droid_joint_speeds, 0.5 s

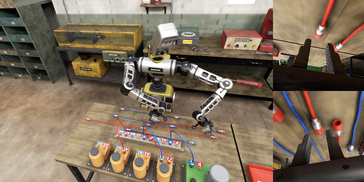R joints 83 -9 -119 85 -92 88 6, 328 1 856, 0 -45 -89, 100 0 0, 29. L joints 62 74 -101 110 39 -90 -37, 318 489 855, -2 67 -74, -100 -3 1, 29. Torso joints 469. Base. Camera 1146 199 1838, -74 -27 -62, -29 95 -6

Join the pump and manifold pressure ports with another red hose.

[-0.40, -0.35, -0.13, -0.68, -0.17, 0.40, -0.24, 0.74, -0.02, -0.16, -0.21, -0.19, -0.08, 0.13, 0.16, 0.74, 0.000, 0.000, 0.000, 0.000]
